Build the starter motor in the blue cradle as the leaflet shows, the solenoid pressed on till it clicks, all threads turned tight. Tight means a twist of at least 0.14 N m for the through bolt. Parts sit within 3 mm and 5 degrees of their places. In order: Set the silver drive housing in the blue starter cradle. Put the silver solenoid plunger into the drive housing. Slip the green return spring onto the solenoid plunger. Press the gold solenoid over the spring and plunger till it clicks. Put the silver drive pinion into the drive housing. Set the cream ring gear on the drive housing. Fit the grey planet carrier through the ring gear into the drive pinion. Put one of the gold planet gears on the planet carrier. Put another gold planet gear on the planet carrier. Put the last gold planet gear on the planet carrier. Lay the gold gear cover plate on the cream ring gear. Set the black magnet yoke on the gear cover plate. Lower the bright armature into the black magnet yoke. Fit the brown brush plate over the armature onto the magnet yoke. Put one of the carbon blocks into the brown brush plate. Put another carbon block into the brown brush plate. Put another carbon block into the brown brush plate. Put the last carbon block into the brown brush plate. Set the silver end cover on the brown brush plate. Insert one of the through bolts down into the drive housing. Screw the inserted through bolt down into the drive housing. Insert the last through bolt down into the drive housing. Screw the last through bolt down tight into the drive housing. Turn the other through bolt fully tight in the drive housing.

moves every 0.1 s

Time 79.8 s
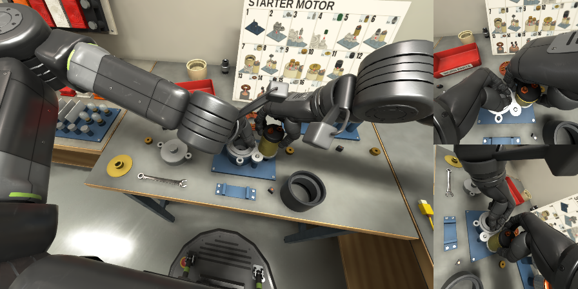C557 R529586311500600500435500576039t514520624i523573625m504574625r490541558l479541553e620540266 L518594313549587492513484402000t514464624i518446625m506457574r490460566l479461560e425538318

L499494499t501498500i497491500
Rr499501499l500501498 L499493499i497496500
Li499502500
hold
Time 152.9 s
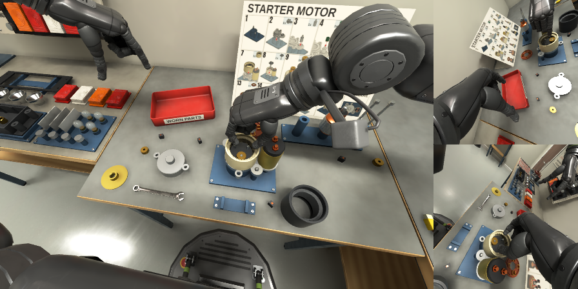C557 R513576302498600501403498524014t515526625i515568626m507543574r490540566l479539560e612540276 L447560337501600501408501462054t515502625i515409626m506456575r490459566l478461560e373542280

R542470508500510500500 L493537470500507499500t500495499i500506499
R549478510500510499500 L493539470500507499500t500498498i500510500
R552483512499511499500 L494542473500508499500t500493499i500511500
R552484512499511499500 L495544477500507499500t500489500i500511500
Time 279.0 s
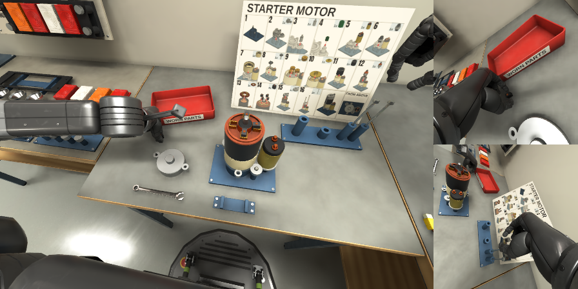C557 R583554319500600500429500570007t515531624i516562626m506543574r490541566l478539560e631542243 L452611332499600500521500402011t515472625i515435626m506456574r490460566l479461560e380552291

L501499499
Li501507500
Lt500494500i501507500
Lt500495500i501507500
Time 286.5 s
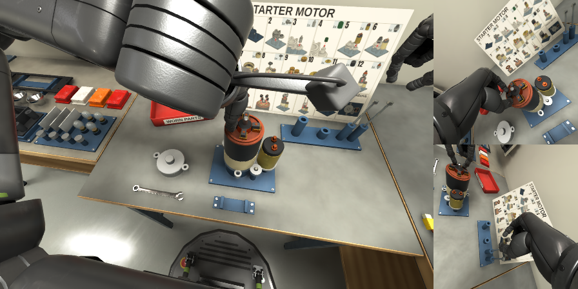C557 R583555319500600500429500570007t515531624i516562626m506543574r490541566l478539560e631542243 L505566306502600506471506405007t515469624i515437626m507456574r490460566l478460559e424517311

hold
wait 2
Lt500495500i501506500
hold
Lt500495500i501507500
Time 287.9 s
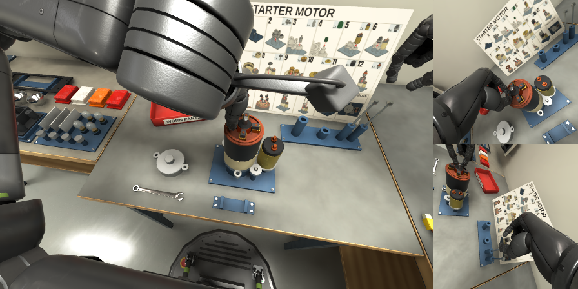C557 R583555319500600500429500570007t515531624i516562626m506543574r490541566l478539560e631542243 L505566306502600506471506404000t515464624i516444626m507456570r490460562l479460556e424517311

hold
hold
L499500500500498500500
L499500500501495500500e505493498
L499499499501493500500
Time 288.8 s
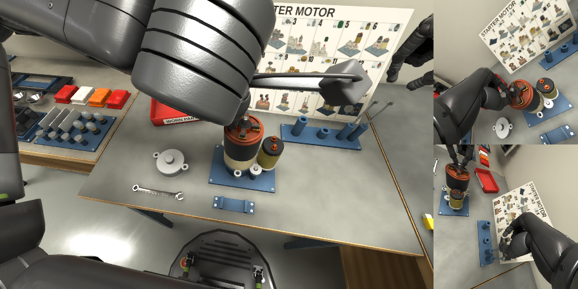C557 R583555319500600500429500570007t515531624i516562626m506543574r490541566l478539560e631542243 L505565306501600507481507402000t514464625i516444626m507456569r490459561l479460555e427514310

hold
Lt502494498m500500499
hold
hold
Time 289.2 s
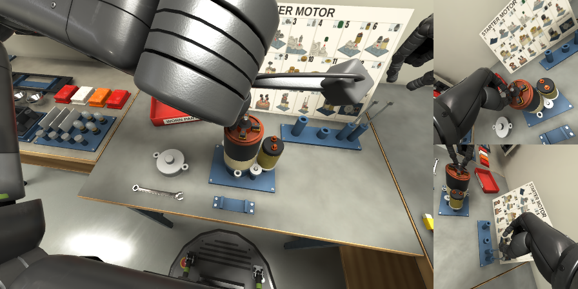C557 R583555319500600500429500570007t515531624i516562626m506543574r490541566l478539560e631542243 L505565306501600506483507402000t515464625i516444626m507456568r490459561l479460555e428514310

hold
hold
hold
hold
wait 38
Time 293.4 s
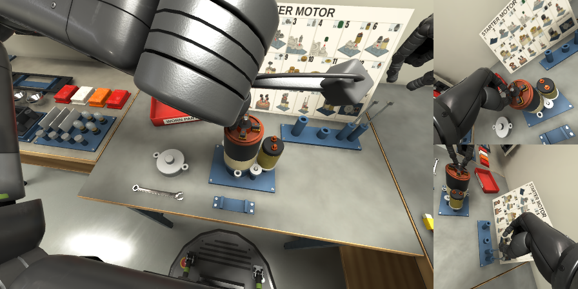C557 R583555319500600500429500570007t515531624i516562626m506543574r490541566l478539560e631542243 L505565306501600506483507402000t515464624i516444626m507456568r490459561l479460555e428514310

Lt502496499i500504499
Lt500499500i500501500
Lt500501500i500499500
Lt500502500i500499500
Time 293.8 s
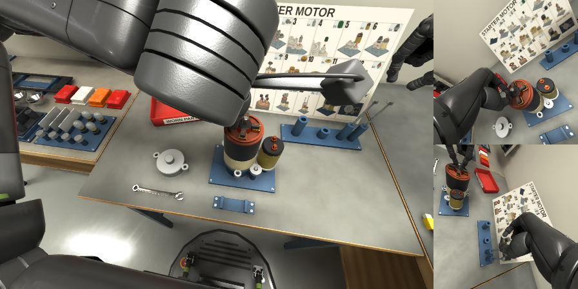C557 R583555319500600500429500570007t515531624i516562626m506543574r490541566l478539560e631542243 L505565306501600506483507402000t515465625i516443626m507456568r490459561l479460555e428514310

Lt500502500i500498500
Lt500503500i500498500
Lt500505500i499494499m500500501r500500501l500500501
Lt500503500i499495499m500500502r500500502l500500502
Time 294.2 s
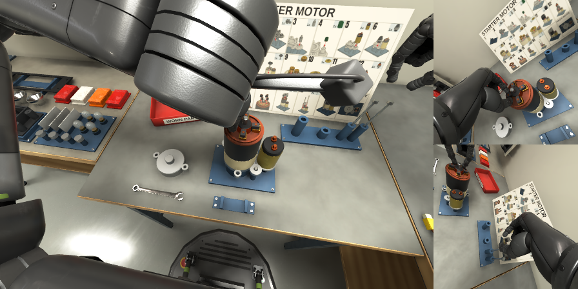C557 R583555319500600500429500570007t515531624i516562626m506543574r490541566l478539560e631542243 L505566306501600506483506402006t515469625i516439626m507456569r490459562l478460556e428514310

Lt500501500l500501502
Li500499500m500500502r500500502l501501502
L499497500m500500502r500500502l500500502
L499493499m500500502r500500502
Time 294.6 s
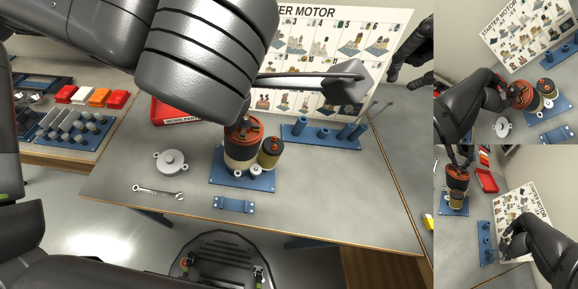C557 R583555319500600500429500570007t515531624i516562626m506543574r490541566l478539560e631542243 L505565306501600506482506402007t515469625i516437626m507456571r490459564l479461558e428514310

L499488499m499500502r500500502l500500502
L499486499m499500502
L499488499m500500502
L499493499
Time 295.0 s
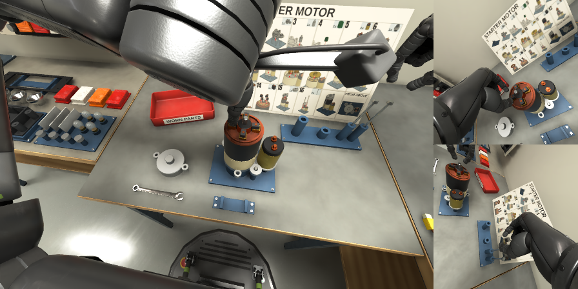C557 R583555319500600500429500570007t515531624i516562626m506543574r490541566l478539560e631542243 L505561306501600506483506402007t515469625i516437626m506456573r490459566l478461560e427512309

Lm500500501
hold
hold
L498497499500504499500
L499495499500507499500
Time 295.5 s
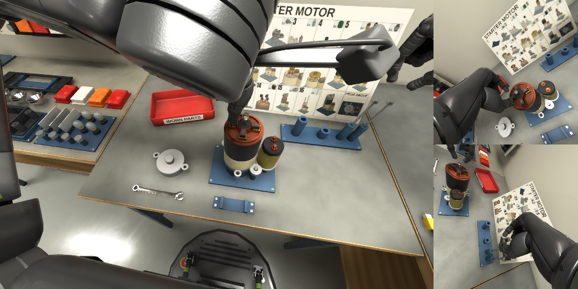C557 R583555319500600500429500570007t515531624i516562626m506543574r490541566l478539560e631542243 L505560306501600506481506402007t515469625i516437626m506456574r490459566l478461560e426512309

L499493499500512500500
L500493498500516500500
L500494497500518500500
L500496497500518500500
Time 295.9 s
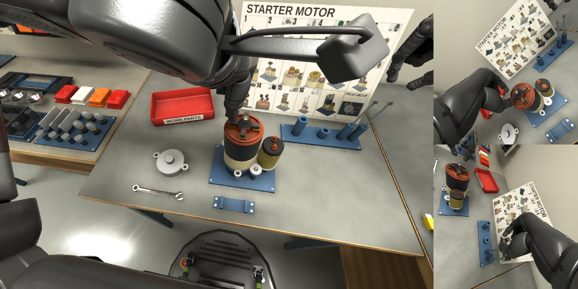C557 R583555319500600500429500570007t515531624i516562626m506543574r490541566l478539560e631542243 L506558306503600506461506408007t515469625i516437626m506456574r490459566l478461560e421516309

L500496496500518500500
L500497496500519500500
L500497496500519499500
L501498497500519499500
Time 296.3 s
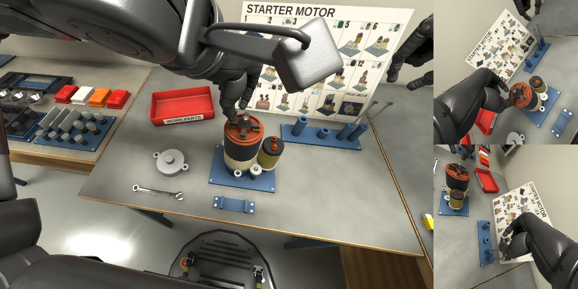C557 R583555319500600500429500570007t515531624i516562626m506543574r490541566l478539560e631542243 L506557305503600505441506420007t515469625i516437626m506456574r490459566l478461560e415521310

L501498496500519499500e487513500
L501498496500518500500e490512501
L501498496500518500500e493512501
L501498496500519500500e494512501
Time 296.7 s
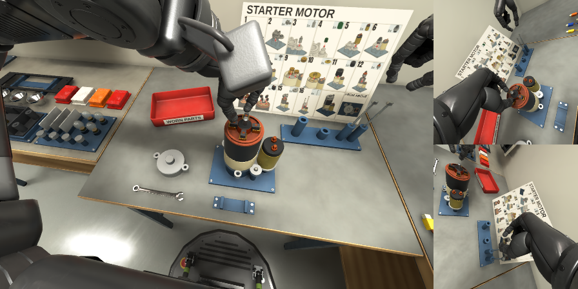C557 R583555319500600500429500570007t515531624i516562626m506543574r490541566l478539560e631543243 L508556303505600504420507441007t515469625i516437626m506456574r490459566l478461560e411527310

L501499496500519500500
L501498496500519499500
L500500496500519500500
L500500497500518500500
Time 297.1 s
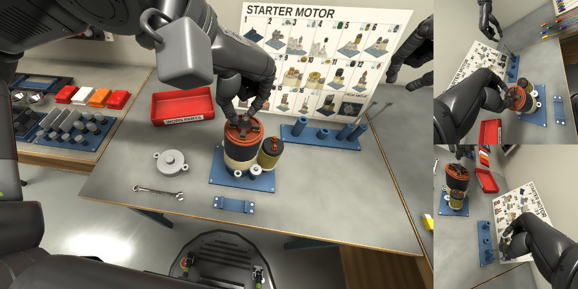C557 R583555319500600500429500570007t515531624i516562626m506543574r490541566l478539560e631543243 L508556302506600503408507461007t515469625i516437626m506456574r490459566l478461560e409532311

L500500498500518500500
L500500497500519500500
L501501497500519500500
L501504496500519500500
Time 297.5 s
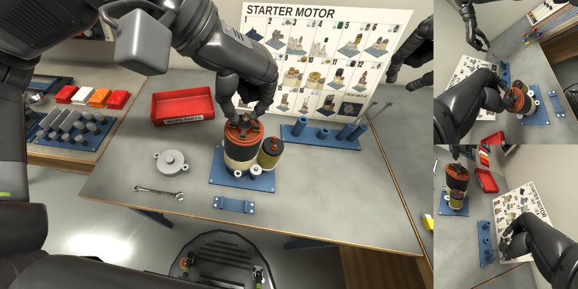C557 R583555319500600500429500570007t515531624i516562626m506543574r490541566l478539560e631543243 L509557301506600501401506490007t515469625i516437626m506456574r490459566l478461560e410538313

L500506497500519500500
L500508498500518500500
L500508499499517500500
L499507499499515500500e504509503
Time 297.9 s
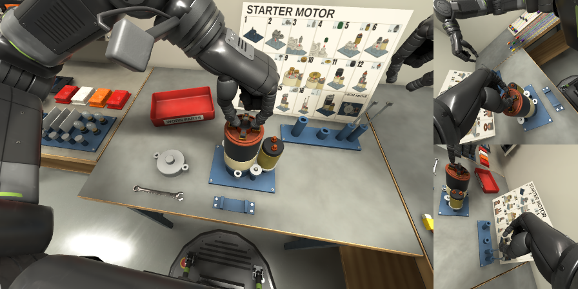C557 R583555319500600500429500570007t515531624i516562626m506543574r490541566l478539560e631543243 L510560300506600499401506516007t515469625i516437626m506456574r490459566l478461560e412544315

L498505499500511500500e502506502
L498503499501506499500
hold
L499499499500501500500
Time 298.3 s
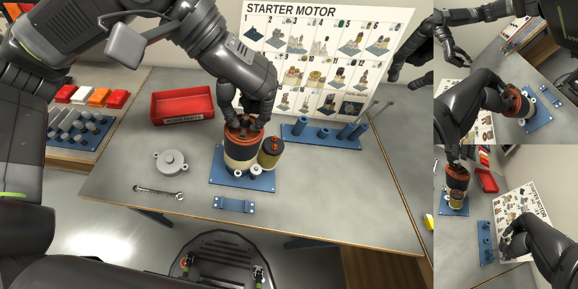C557 R583554319500600500429500570007t515531624i516562626m506543574r490541566l478539560e631542243 L509561300507600498404507527007t515469625i516437626m506456574r490459566l478461560e413546315

hold
hold
hold
L499505499
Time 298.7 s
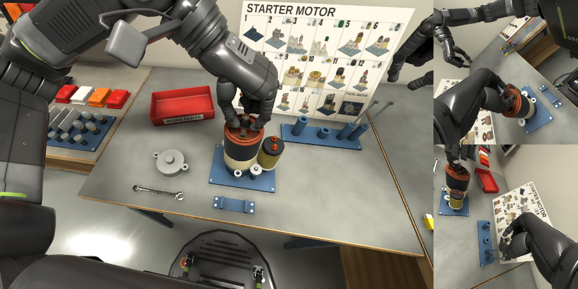C557 R583554319500600500429500570007t515531624i516562626m506543574r490541566l478539560e631542243 L509561300506600498404507527007t515469625i516437626m506456574r490459566l478461560e413545315

L500510499
L499510500
L499506500
L499503499
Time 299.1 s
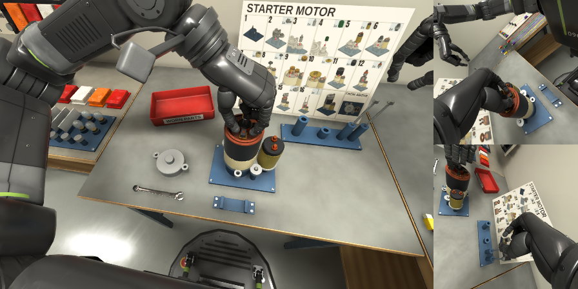C557 R583554319500600500429500570007t515531624i516562626m506543574r490541566l478539560e631542243 L510565300506600498404507527007t515469625i516437626m506456574r490459566l478461560e413548315

hold
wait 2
Lt500494500i500505500
hold
Lt500494500i500506500
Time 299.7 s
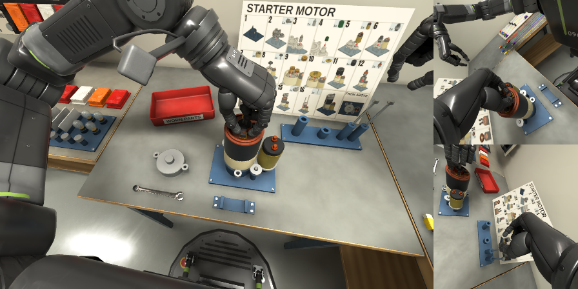C557 R583554319500600500429500570007t515531624i516562626m506543574r490541566l478539560e631542243 L510565300506600498404507527002t515465625i516441626m506456574r490459566l478461560e413548316

Lt500494500i501506500
Lt500498499i500502499
Lt501495498i501505498m500500499r500500499l500500499
Lm500500497r500500497l501500497
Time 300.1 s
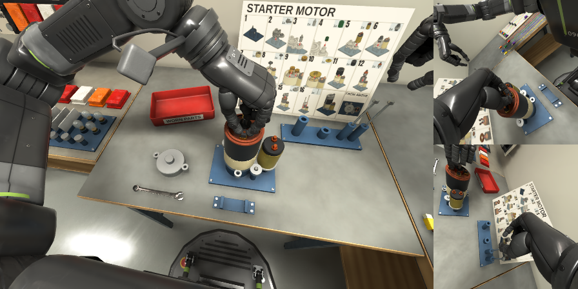C557 R583554319500600500429500570007t515531624i516562626m506543574r490541566l478539560e631542243 L510565300506600498404507527000t515464625i516443626m506456574r490459566l478461560e413548316

Lt501493498i501506498
Li501506499m500500497r500500497
Lm500500497r500500498l500499498
hold
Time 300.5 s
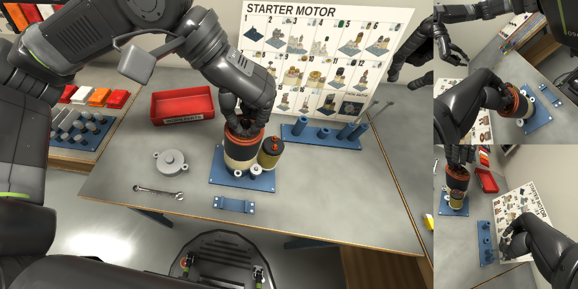C557 R583554319500600500429500570007t515531624i516562626m506543574r490541566l478539560e631542243 L510565300506600498404507527000t515463625i516443626m506456570r490459562l479461557e413548315

L499499499500499500500
L499500499500497500500
L499500499500494500500
L498499499500494500500
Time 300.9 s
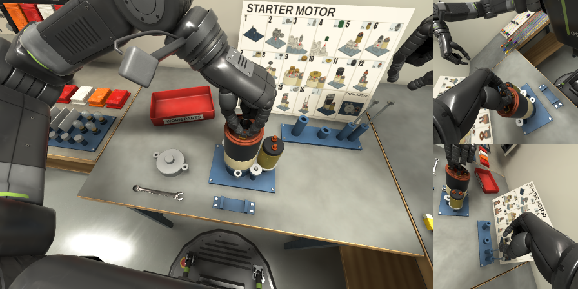C557 R583554319500600500429500570007t515531624i516562626m506543574r490541566l478539560e631542243 L510565300506600498403507523000t515463625i516443626m506456569r490459562l479460556e412547315

L498499499500495500500
hold
hold
hold
Lt500497499i500503499
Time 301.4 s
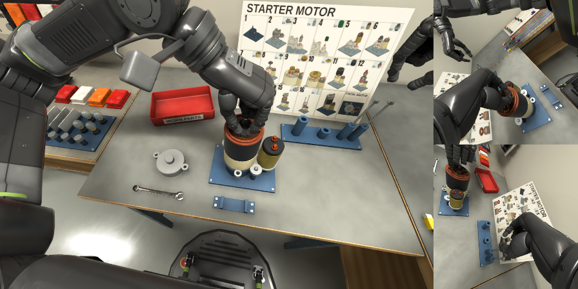C557 R583554319500600500429500570007t515531624i516562626m506543574r490541566l478539560e631542243 L510565300506600498402506519000t515463625i516443626m506456569r490459562l479460556e411547315

Lt500499500i500501500
Lt500501500i500499500
Lt500502500i500498500
Lt500502500i500498500
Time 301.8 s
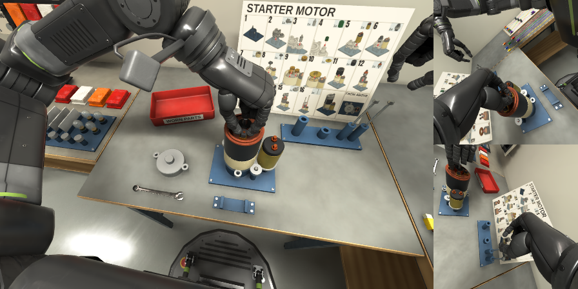C557 R583554319500600500429500570007t515531624i516562626m506543574r490541566l478539560e631542243 L510565300506600498402506519001t515465625i516442626m506456569r490459562l479460556e411547315

Lt501503500i500497500
Lt500504500i499495500m500500502r500500502l500500502
Li499496499
Li499498499m500500502
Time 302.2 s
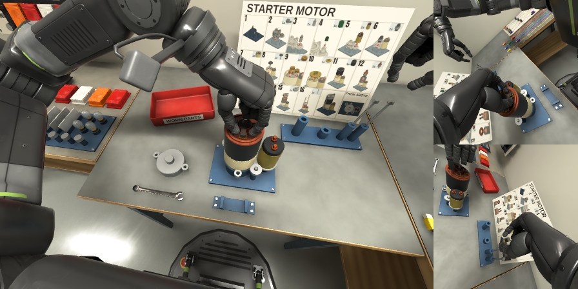C557 R583554319500600500429500570007t515531624i516562626m506543574r490541566l478539560e631542243 L510565300506600498402506519007t515469625i515438626m506456571r490459563l478460557e411547315

Lm500500502r500500502l500500502
L499496499m500500502r500500502
L499491499m500500502
L499487499m500500502r500500501
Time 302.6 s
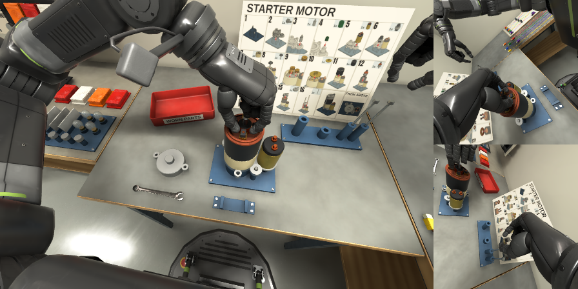C557 R583554319500600500429500570007t515531624i516562626m506543574r490541566l478539560e631542243 L510563300506600498402507519007t515469625i515438625m506456573r490459565l478460559e412546315

L499486500l501501501
L499490500
L499494499
hold
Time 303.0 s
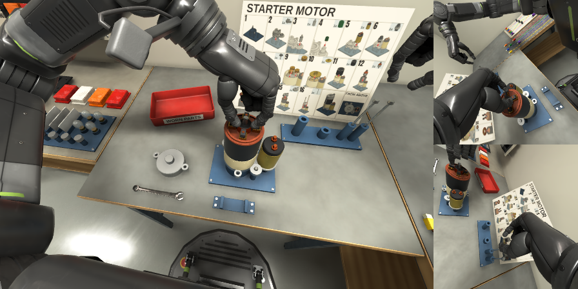C557 R583554319500600500429500570007t515531624i516562626m506543574r490541566l478539560e631542243 L510560300506600498402506519007t515469625i515437625m506456574r490460566l479461560e413544315

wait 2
Lt500501500i500498501m500500501
Lt500510502i500487503m499499512
Lt500525502i503473502m498486535
Lt500536499i507467499m497457547
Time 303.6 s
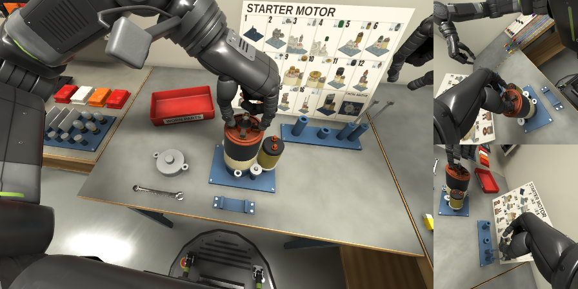C557 R583554319500600500429500570007t515531624i516562626m506543574r490541566l478539560e631542243 L510560300506600498402506519034t515484627i516419628m505452598r490460566l479461560e413544315

Lt500534496i507470496m499442537
Li506481496m502458517
Li503491498m503473503
Lm502489500
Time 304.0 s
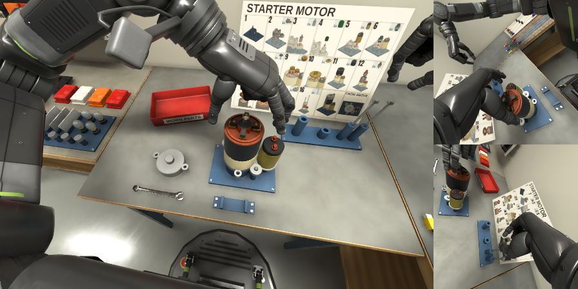C557 R583554319500600500429500570007t515531624i516562626m506543574r490541566l478539560e631542243 L510560300506600498402506519096t515511623i523394624m506401626r490460566l479461560e413544315

hold
hold
hold
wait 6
L495490500500502500500t500495502i500501500
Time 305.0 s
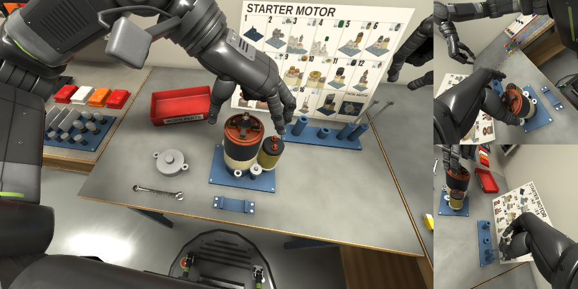C557 R583554319500600500429500570007t515531624i516562626m506543574r490541566l478539560e631542243 L510560300506600498402506519096t515512623i524394624m506394626r490460566l479461560e413544315

L489483501501506500500t500496501i500504501m500504499
L477487502501512500500t500497501m500504500
L465498504501516501500m500503500e479510492
L456507506500519501500
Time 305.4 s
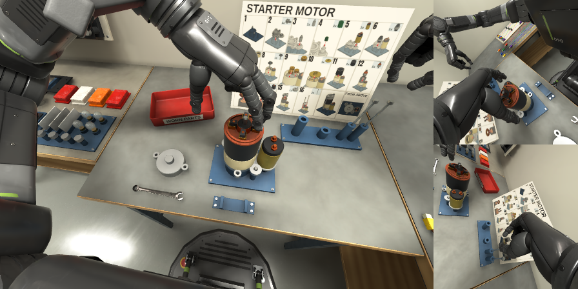C557 R583555319500600500429500570007t515531624i516562626m506543574r490541566l478539560e631542243 L499557302505600499407505536096t515509624i524398625m506397625r490460566l479461560e408545314

L452510506500520501500
L452512506501520502500
L455513506501519502500
L459516505501519502500
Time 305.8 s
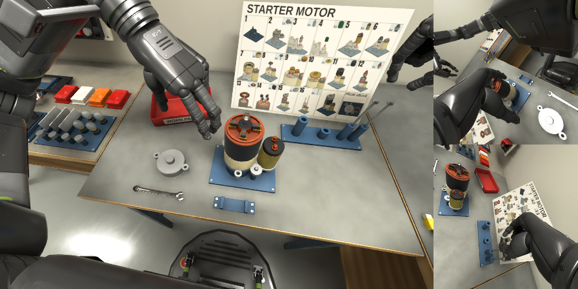C557 R583555319500600500429500570007t515531624i516562626m506543574r490541566l478539560e631542243 L481562305504600498420504560096t515509624i524398625m506398625r490460566l479461560e399553308

L463520504500520502500
L467526504500519502500e486513489
L471532504501518501500
L476541503501515501500
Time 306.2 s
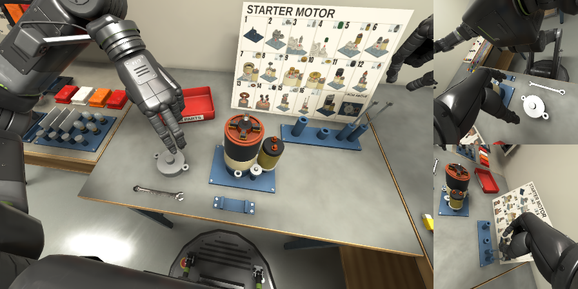C557 R583555319500600500429500570007t515531624i516562626m506543574r490541566l478539560e631543243 L468574307502600499439502579096t515509624i524398625m506398625r490460566l479461560e392559304

L482549501501513501500
L489551500501511501500
L495549500501510501500
L499537500500507501500
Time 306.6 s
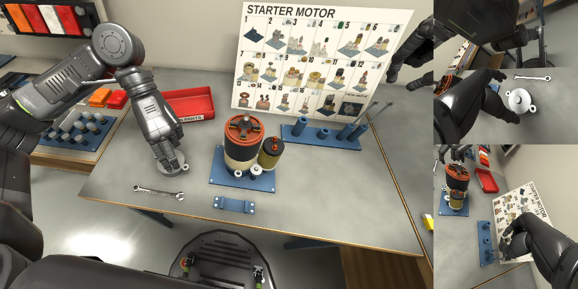C557 R583555319500600500429500570007t515531624i516562626m506543574r490541566l478539560e631543243 L464595307500600499451501587096t515509624i524398625m506398625r490460566l479461560e390569300

L500525499500504501500
L500512499
L500503499501501500500e499498500
hold
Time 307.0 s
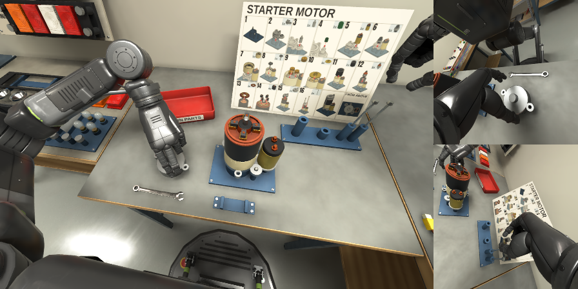C557 R583555319500600500429500570007t515531624i516562626m506543574r490541566l478539560e631542243 L464599307500600500454500589096t515509624i524398625m506398625r490460566l479461560e390571299

hold
L499499499
L499503500
L499510502
L499517502
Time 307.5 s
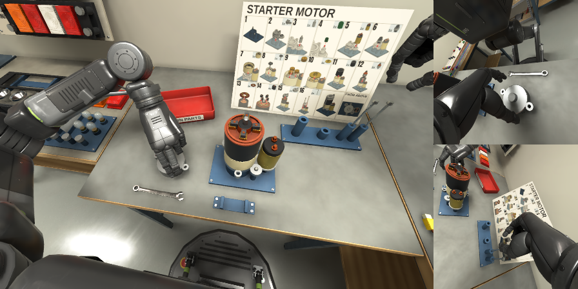C557 R583555319500600500429500570007t515531624i516562626m506543574r490541566l478539560e631543243 L464601308500600500454500589096t515509624i524398625m506398625r490460566l479461560e390572299

L499521501
L499519500
L500514499
L500508499
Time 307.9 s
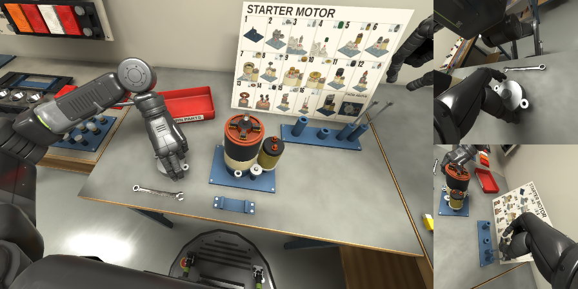C557 R583555319500600500429500570007t515531624i516562626m506543574r490541566l478539560e631542243 L464609308500600500454500589096t515509624i524398625m506398625r490460566l479461560e390575298

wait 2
L499499499
hold
Lt500495501i500504500m500502500
Lt500493501i500506500m500505500
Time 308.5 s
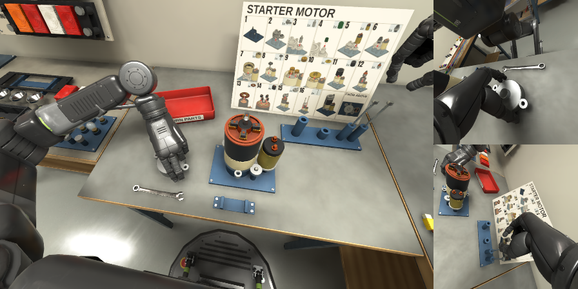C557 R583555319500600500429500570007t515531624i516562626m506543574r490541566l478539560e631543243 L464610308500600500454500589092t515507624i524400625m506398625r490460566l479461560e389575297

hold
Lt500496500i500505500m500505500
Lt500497500i500505500m500505500
Lt500497500i500506500m500505500
